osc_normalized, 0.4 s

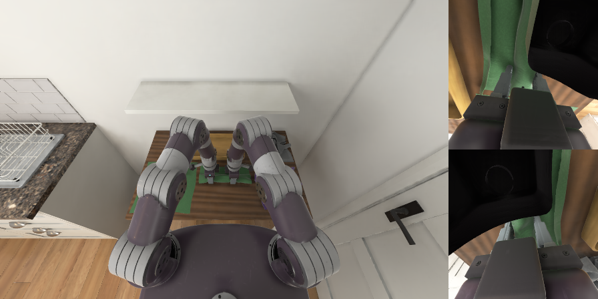R 456 -49 14, 0 0 -100, 100 1 0, 44. L 458 74 16, -1 1 -100, -100 0 1, 45. Base. Head 0 52. Camera 19 0 836, 61 0 -79, 0 -100 0

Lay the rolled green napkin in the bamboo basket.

[0.002, 0.000, -0.001, 0.000, -0.001, 0.000, 0.07, -0.001, 0.001, -0.004, 0.000, -0.005, 0.000, 0.14, 0.000, 0.000, 0.000, 0.000, 0.000]
